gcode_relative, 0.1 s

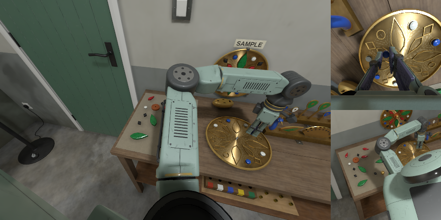R 715 -196 835, 0 0 -100, -97 23 0, 17. Base. Camera 231 33 1305, 65 29 -70, 41 -91 0

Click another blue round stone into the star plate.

G91 G1 X1.0 Y-9.9 Z-1.7 A0.0 B0.0 C0.0 S7.8
